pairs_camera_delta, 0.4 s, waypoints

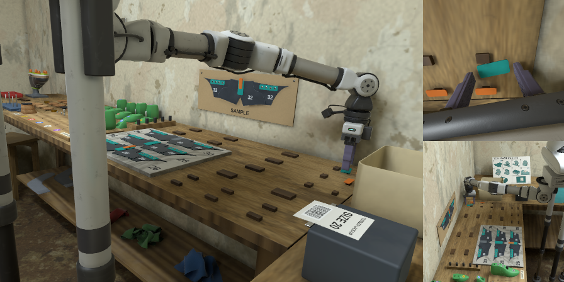R 396 63 891, -7 97 25, 52 -18 84, 66. Base. Camera 280, 6 -97 -24

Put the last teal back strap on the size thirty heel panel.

position x=-2 y=+14 z=+3 rotation rx=+0.2 ry=-0.5 rz=-0.5 | base forward=+0 left=+0 turn_left=+0.0
